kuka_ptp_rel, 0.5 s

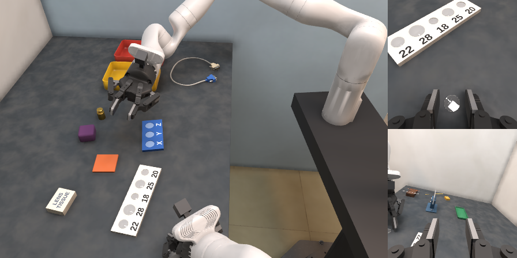R joints -34 74 -52 75 -53 54 -37, 710 -134 191, 26 97 0, 93 -25 26, 33. L joints -26 56 -48 110 -55 2 118, 592 105 27, 35 -62 -70, -87 -50 0, 32. Camera 580 444 687, -4 -71 -71, -100 6 -1

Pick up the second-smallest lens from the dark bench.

L: PTP_REL {A1 -0.18, A2 0.56, A3 -0.38, A4 0.00, A5 0.26, A6 -0.50, A7 0.19}
L: GRIP(15.8)
